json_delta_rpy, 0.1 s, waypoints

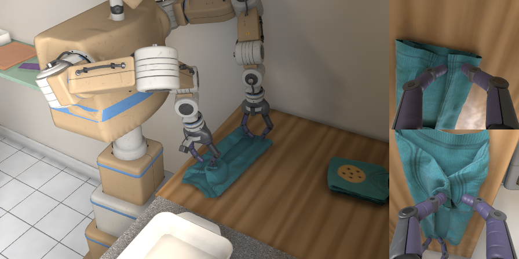R 328 -56 945, 18 19 -97, -98 16 -15, 24, tips 0 -21 146, 0 20 146. L 427 154 932, 13 5 -99, 99 6 13, 22, tips 0 19 146, 0 -19 147. Base. Camera 679 -906 1720, -34 74 -58, 91 42 0

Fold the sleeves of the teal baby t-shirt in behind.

{"right": {"position": {"x": -14.8, "y": -1.4, "z": 0.8}, "rotation": {"roll": 0.8, "pitch": 8.6, "yaw": 0.1}, "grip": 0.18, "thumb": {"thumb_x": 0.0, "thumb_y": 0.3, "thumb_z": -0.1}, "index": {"index_x": 0.0, "index_y": -0.9, "index_z": 0.3}}, "left": {"position": {"x": -11.6, "y": 3.5, "z": -0.3}, "rotation": {"roll": 0.3, "pitch": 8.1, "yaw": -3.5}, "grip": 0.16, "thumb": {"thumb_x": 0.0, "thumb_y": 0.7, "thumb_z": -0.8}, "index": {"index_x": 0.0, "index_y": 1.1, "index_z": 0.4}}, "base": {"forward": 0.3, "left": 0.0, "turn_left": 0.0}}
